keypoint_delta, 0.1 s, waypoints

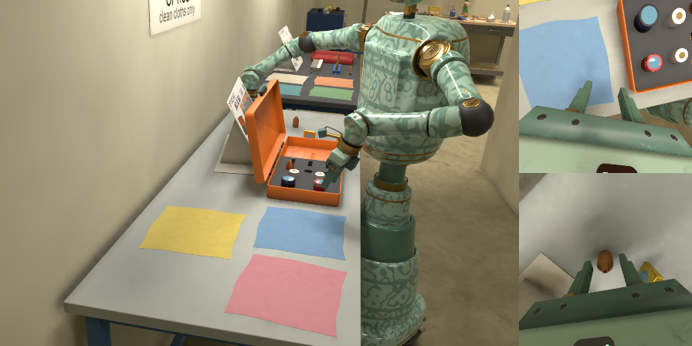R -13 688 2147, 0 100 0, 49 0 87, 48. L 241 601 1331, -28 94 20, 56 0 83, 48. Base. Camera 726, 2 40 92, 100 -5 0

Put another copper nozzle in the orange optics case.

R500510500499501500499501500 L499501500500499501501500500 B500500500
